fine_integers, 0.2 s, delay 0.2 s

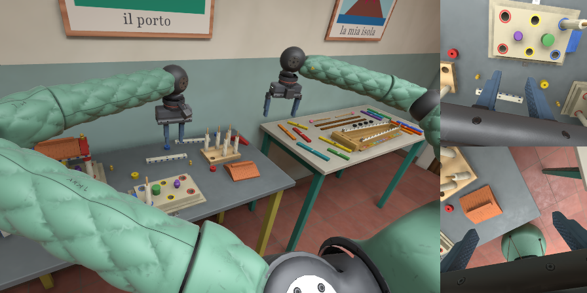R 762 -54 268, 0 0 -100, 0 -100 0, 110. L 675 370 211, -1 0 -100, -17 98 0, 36. Camera -58 411 651, 82 -23 -53, -21 -97 9
76165,-5385,26844,31389,-6,-41,11000,67538,36959,21094,2745,-31196,5,3648

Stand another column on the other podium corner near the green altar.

76138,-5403,26866,31388,-15,-55,11000,75971,30461,21016,2736,-31274,39,3648
